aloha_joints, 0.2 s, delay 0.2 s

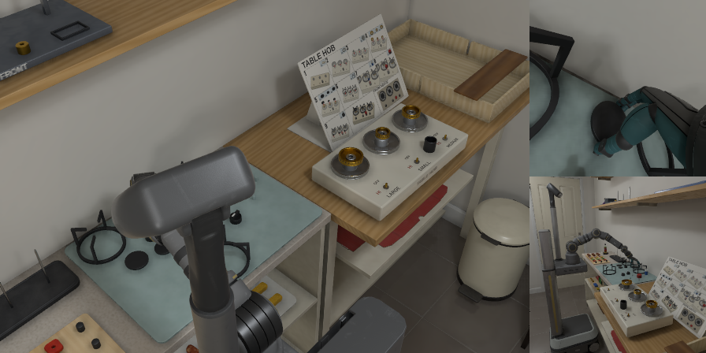R joints 1 58 -24 71 30 18 -8, 651 -168 19, 2 0 -100, 90 -43 2, 72, tips 13 -3 104, 17 84 106, 3 79 105. Torso joints 584. Base. Camera -404 408 1159, 53 -53 -66, -73 -69 -3
[0.015, 1.020, -0.412, 1.235, 0.528, 0.310, -0.132, 0.89, 0.013, -0.003, 0.104, 0.017, 0.084, 0.106, 0.003, 0.079, 0.105, 0.584, 0.000, 0.000, 0.000]

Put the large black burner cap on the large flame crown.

[0.012, 1.010, -0.416, 1.239, 0.526, 0.319, -0.131, 0.66, 0.013, 0.014, 0.105, 0.017, 0.079, 0.107, 0.003, 0.073, 0.105, 0.584, 0.000, 0.000, 0.000]
